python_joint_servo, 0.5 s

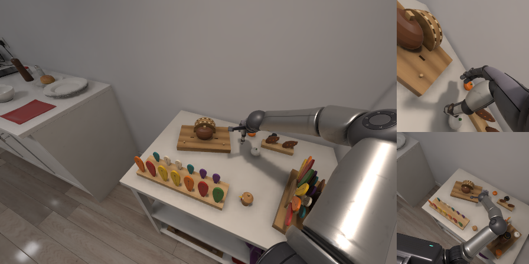R joints 154 56 -4 99 75 32 -107, 512 -432 957, 4 0 -100, 85 -53 3, 63, tips 13 1 104, 20 77 106, 5 77 105, -9 34 55. Torso joints 779. Base. Head -24 43. Camera 126 -37 1458, 67 -30 -68, -41 -91 0
arm.servo_j([2.690, 0.974, -0.063, 1.721, 1.313, 0.560, -1.871])
arm.gripper.move(0.063)
arm.move_thumb(0.013, 0.001, 0.104)
arm.move_index(0.020, 0.077, 0.106)
arm.move_middle(0.005, 0.077, 0.105)
arm.move_ring(-0.009, 0.034, 0.055)
torso.move(0.779)
base.move(0.000, 0.000, 0.000)
head.move(-0.427, 0.746)

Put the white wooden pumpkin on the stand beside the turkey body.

arm.servo_j([2.753, 0.948, -0.406, 1.679, 1.404, 0.279, -1.992])
arm.move_index(0.020, 0.077, 0.105)
